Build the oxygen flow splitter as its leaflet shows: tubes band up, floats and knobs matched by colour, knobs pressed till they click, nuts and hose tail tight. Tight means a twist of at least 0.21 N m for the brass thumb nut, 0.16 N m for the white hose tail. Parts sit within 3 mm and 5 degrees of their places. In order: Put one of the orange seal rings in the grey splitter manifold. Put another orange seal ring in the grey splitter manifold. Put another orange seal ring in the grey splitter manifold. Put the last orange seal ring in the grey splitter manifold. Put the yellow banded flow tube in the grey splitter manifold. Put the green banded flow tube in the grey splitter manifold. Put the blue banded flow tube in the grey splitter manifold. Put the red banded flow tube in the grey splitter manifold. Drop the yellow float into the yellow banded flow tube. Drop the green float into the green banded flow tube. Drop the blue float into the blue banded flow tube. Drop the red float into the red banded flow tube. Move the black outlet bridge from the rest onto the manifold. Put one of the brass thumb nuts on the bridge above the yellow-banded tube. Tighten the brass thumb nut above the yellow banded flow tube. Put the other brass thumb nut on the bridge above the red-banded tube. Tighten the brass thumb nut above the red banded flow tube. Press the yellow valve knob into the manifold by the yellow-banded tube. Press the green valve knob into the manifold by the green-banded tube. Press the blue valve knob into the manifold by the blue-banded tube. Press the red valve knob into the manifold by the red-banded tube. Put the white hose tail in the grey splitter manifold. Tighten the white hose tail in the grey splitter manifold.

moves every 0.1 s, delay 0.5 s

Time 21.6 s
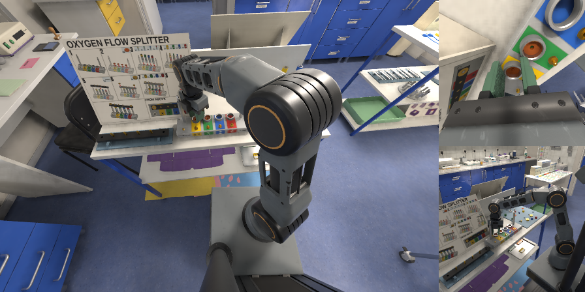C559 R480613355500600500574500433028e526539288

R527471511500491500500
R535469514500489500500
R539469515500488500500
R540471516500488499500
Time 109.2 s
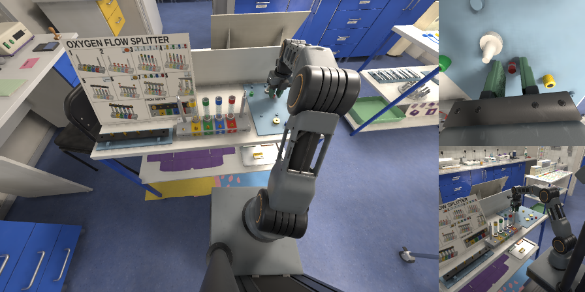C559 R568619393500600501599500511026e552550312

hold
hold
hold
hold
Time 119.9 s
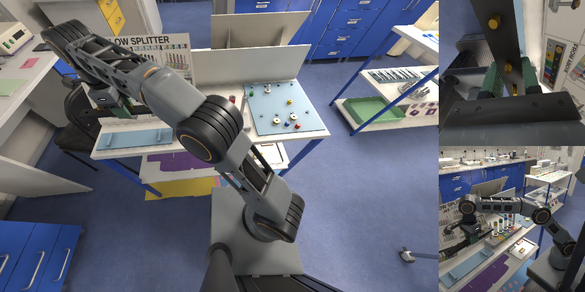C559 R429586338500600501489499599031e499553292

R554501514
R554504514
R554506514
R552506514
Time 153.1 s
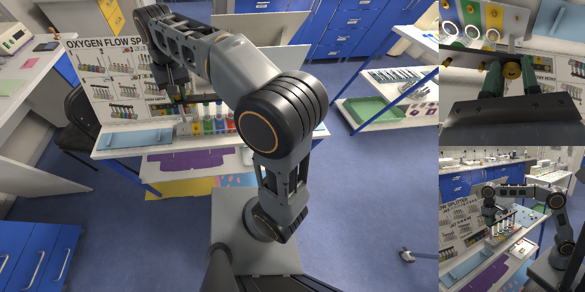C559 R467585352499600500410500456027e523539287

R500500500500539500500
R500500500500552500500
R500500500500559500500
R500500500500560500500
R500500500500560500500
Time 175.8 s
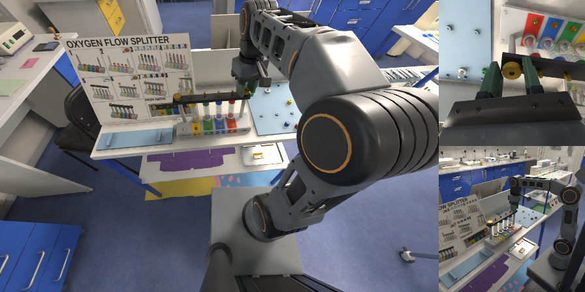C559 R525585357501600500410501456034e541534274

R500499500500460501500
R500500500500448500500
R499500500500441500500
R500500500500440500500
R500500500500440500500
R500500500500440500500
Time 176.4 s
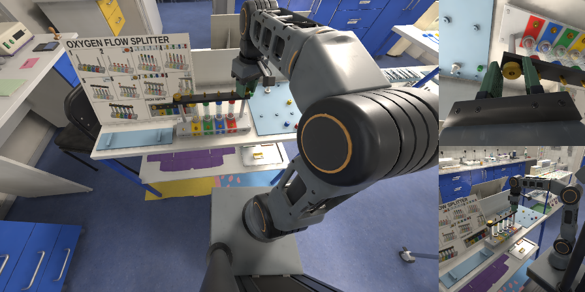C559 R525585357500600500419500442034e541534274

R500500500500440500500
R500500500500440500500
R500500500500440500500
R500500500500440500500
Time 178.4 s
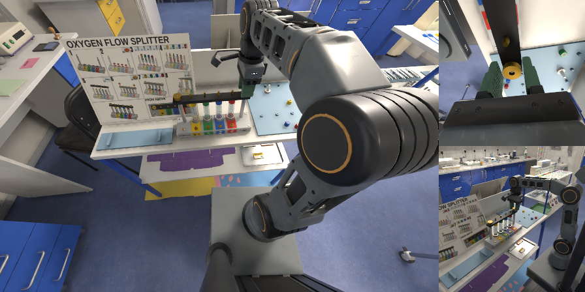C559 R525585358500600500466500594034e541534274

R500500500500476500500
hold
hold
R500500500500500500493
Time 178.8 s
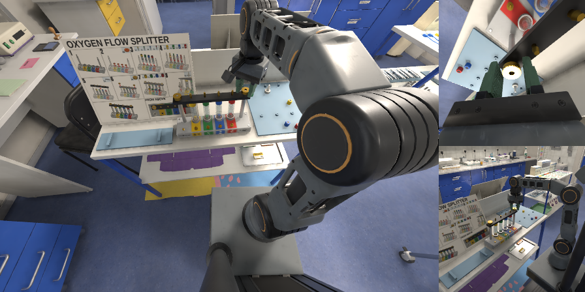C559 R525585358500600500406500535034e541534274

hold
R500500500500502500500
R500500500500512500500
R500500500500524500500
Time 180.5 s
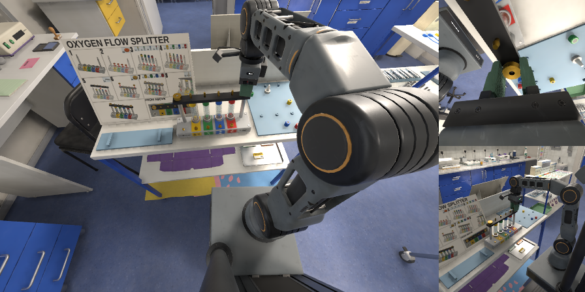C559 R525585358500600500535500594026e541534274

R500500500500560500500
R500500500500560500500
R500500500500560500500
R500500500500560500500
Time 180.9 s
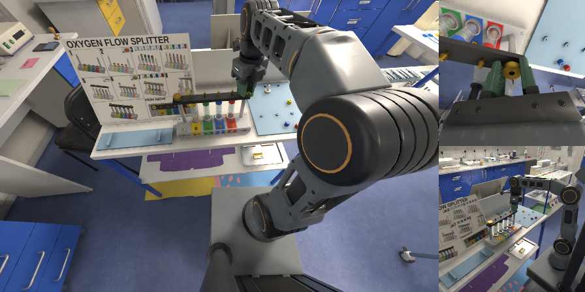C559 R525585358500600500594500533026e541534274

R500500500500560500500
R500500500500560500500
R500500500500560500500
R500500500500560500500
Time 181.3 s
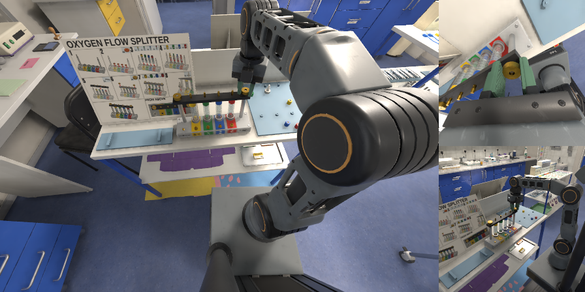C559 R525585358500600500591500458026e541534274

R500500500500560500500
R500500500500560500500
R500500500500559500500
R500500500500552500500
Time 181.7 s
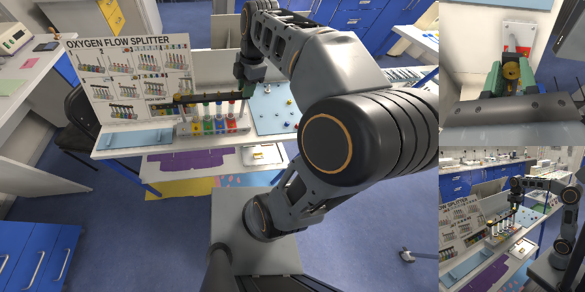C559 R525585358500600500515500401026e541534274

R500500500500541500510
R500500500500524500508
hold
hold
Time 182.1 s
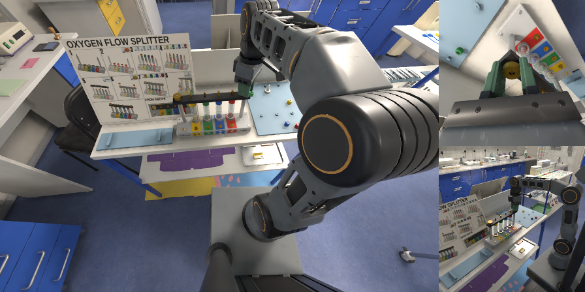C559 R525585358500600500442500418026e541534274

hold
hold
hold
hold
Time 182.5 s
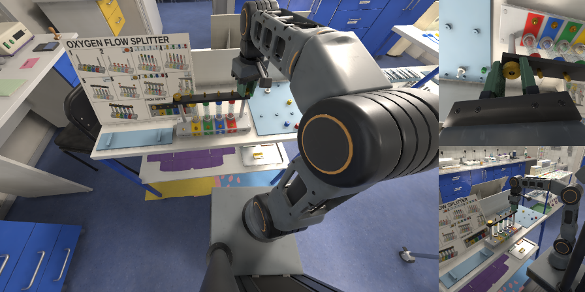C559 R525585358500600501410500456032e541534274

R500500500500489500500
R500500500500476500500
R500500500500460500500
R500500500500448500500
R500500500500442500500
R500500500500440500500
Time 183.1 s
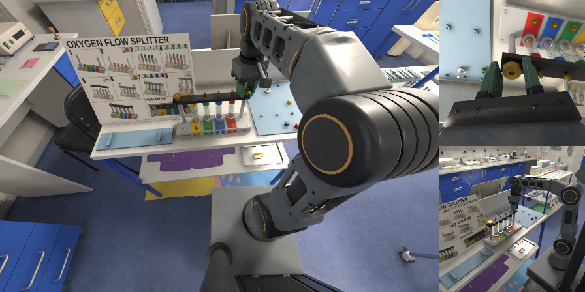C559 R525585358500600501411500455034e541534274

R500500500500440500500
R500500500500440500500
R500500500500440500500
R500500500500440500500
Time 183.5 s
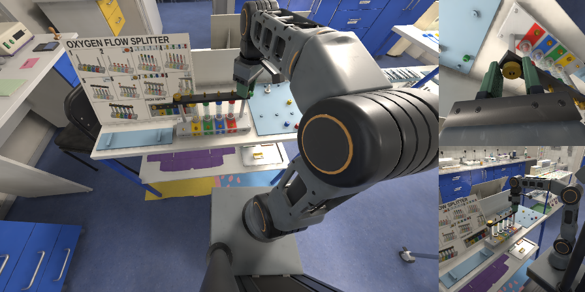C559 R525585358500600501455500411034e541534274

R500500500500440500500
R500500500500440499500
R500499500500440499500
R500499500500440500500
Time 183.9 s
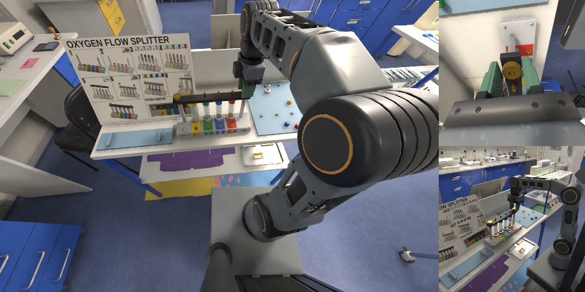C559 R525585358500600500540501408034e541534274

R500500500500440500500
R500500500500440500500
R500500500500440500500
R500500500500440500500
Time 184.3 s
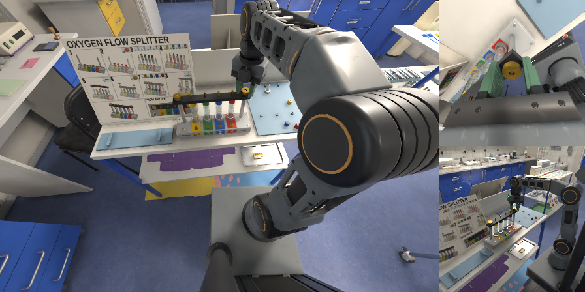C559 R525585357500600500596500472034e541534274

R500500500500440500500
R500500500500440500500
R500500500500440500500
R500500500500440500500
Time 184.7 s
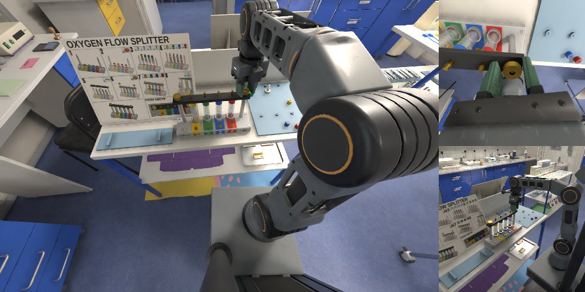C559 R525585357500600500583500556034e541534274

R500500500500440500500
R500500500500440500500
R500500500500440500500
R500500500500441500500
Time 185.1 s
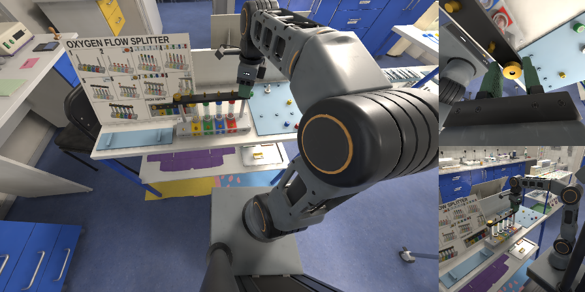C559 R525585357500600500520500598034e541534274

R500500500500448500500
R500500500501459500488
R500500500501476500500
hold
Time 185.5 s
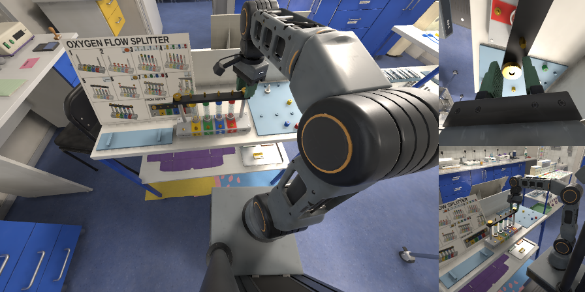C559 R525585357500600500429500571034e541534274

hold
hold
R500500500500500500493
R500500500500502500500
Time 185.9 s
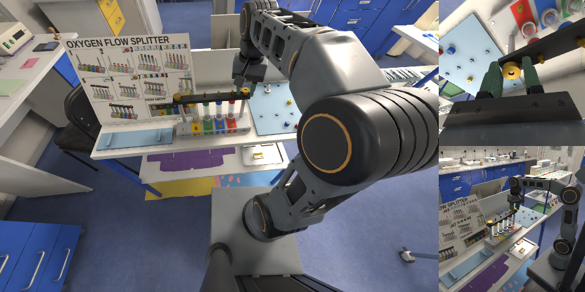C559 R525585357500600500400500510034e541534274

R500500500500511500500
R500500500500523500500
R500500500500540500500
R500500500500553500500
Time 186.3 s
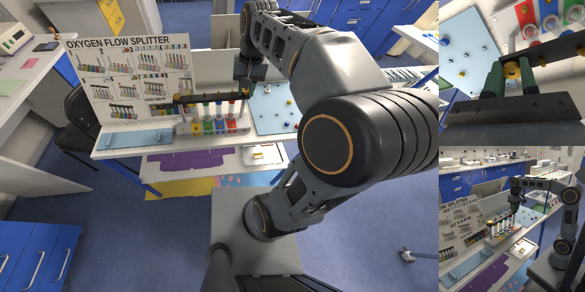C559 R525585357500600500400500507027e541534274

R500500500500558500500
R500500500500560500500
R500500500500560500500
R500500500500560500500
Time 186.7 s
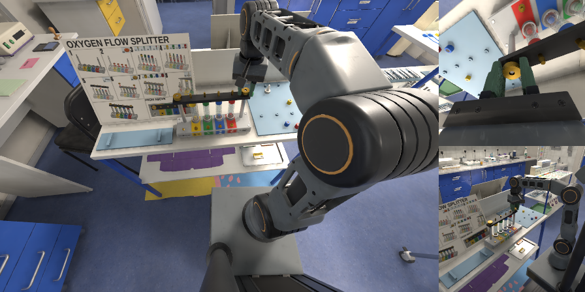C559 R525585357500600500403500523026e541534274

R500500500500560500500
R500500500500560500500
R500500500500560500500
R500500500500560500500
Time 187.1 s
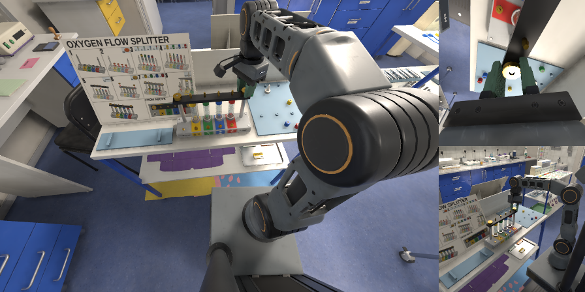C559 R525585357500600500460500592026e541534274

R500500500500560500500
R500500500500560500500
R500500500500560500500
R500500500500560500500
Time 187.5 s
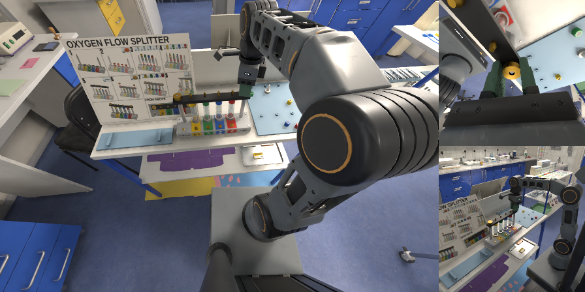C559 R525585358500600500545500589026e541534274

R500500500500560500500
R500500500500560500500
R500500500500561500500
R499500500500560500500
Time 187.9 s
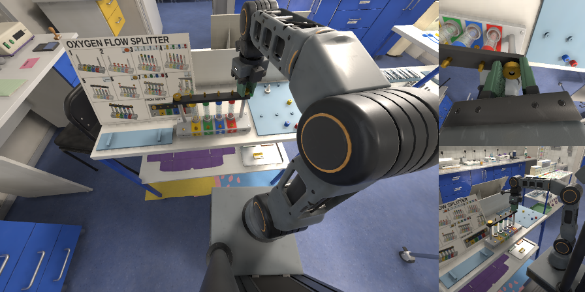C559 R525585358500600500597500523026e541534274

R499500500500560500500
R499500500500560500500
R499500500500560500500
R499500500500560500500
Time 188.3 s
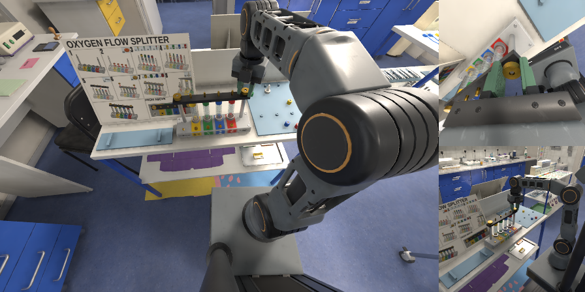C559 R525585358500600500579500439026e541534274

R499500500500560500500
R499500500500559500500
R499500500500552500500
R499500500500541500510
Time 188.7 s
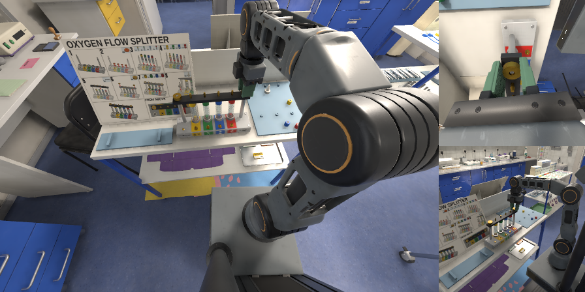C559 R525585358500600500504500400026e541534274

R499500500500524500508
hold
hold
hold
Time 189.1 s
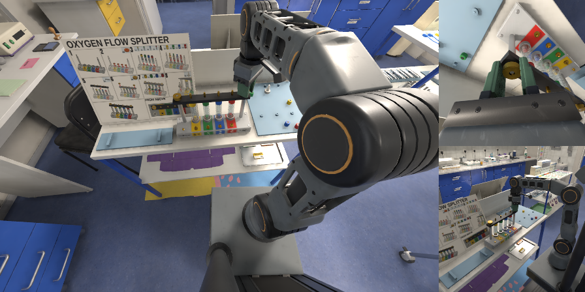C559 R525585358500600500427500432026e541534274

hold
hold
hold
R501500500500489500500
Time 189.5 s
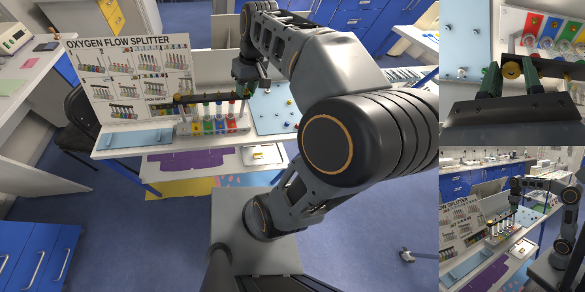C559 R525585357500600500410500457036e541534274

R501500500500476500500
R500500500500460500500
R500500500500447500500
R500500500500441500500
R500500500500440500500
R500500500500440500500
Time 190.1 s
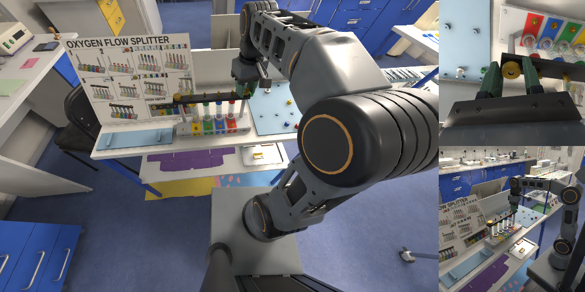C559 R525585357500600500415500447034e541534274

R500500500500440500500
R500500500500440500500
R500500500500440500500
R500500500500440500500
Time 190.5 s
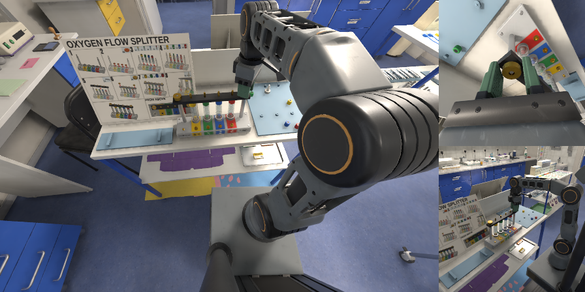C559 R525585357500600500465500406034e541534274

R500500501500440500500
R500500501500440499500
R500500500500440499500
R500499499500440500500
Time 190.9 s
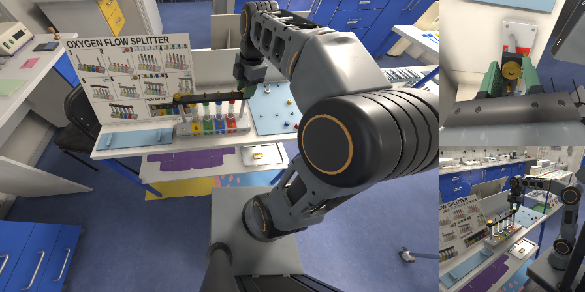C559 R525585357500600500550500413034e541534274

R500499500500440500500
R500500500500440500500
R500501500500440500500
R501500500500440500500
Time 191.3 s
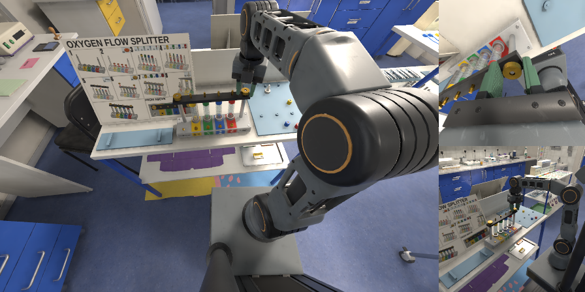C559 R525585358500600500599500483034e541534274

R500500500500440500500
R500500500500440500500
R500500500500440500500
R500500500500440500500
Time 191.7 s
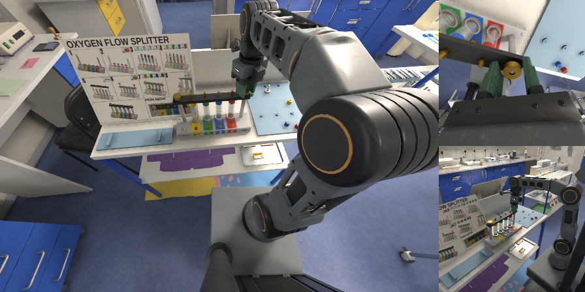C559 R525585358500600500576500565034e541534274

R500500500500440500500
R500500500500440500500
R500500500500442500500
R500500500500449500500
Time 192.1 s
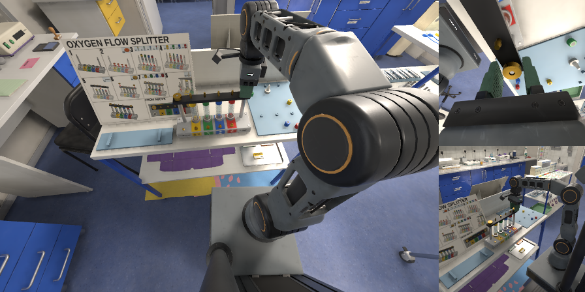C559 R525585358500600500498500600034e541534274

R500500500500459500488
R500500500500476500500
R500500500500491500500
hold
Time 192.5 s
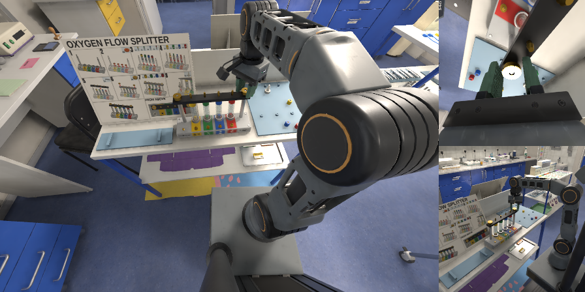C559 R525585358500600500422500562034e541534274

hold
R500500500500500500493
R500500500500502500500
R500500500500511500500
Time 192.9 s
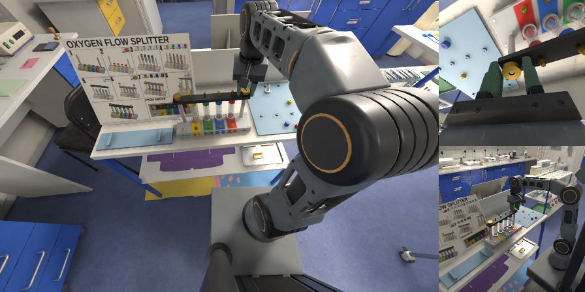C559 R525585358500600500400500508034e541534274

R500500500500524500500
R500500500500540500500
R500500500500552500500
R500500500500558500500
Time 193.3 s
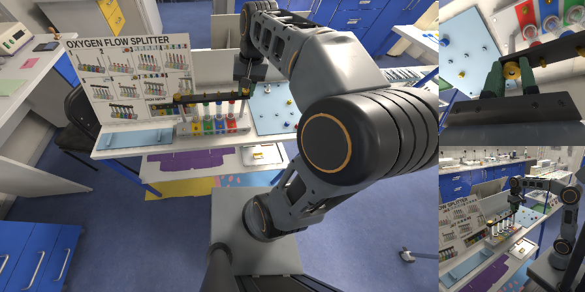C559 R525585358500600500400500507026e541534274

R500500500500560500500
R500500500500560500500
R500500500500560500500
R500500500500560499500
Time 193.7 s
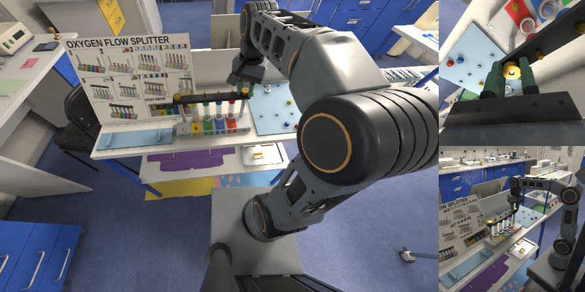C559 R525585358500600500412500548026e541534274

R500500500500560499500
R500500500500560500500
R500500500500560500500
R500500500500560500500
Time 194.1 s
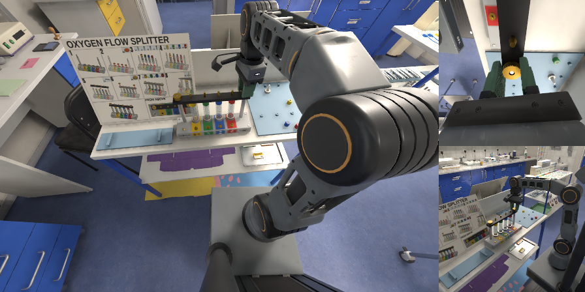C559 R525585358500600500481500598026e541534274

R500500500500561500500
R500500500500561500500
R500500500500560500500
R500500500500560500500
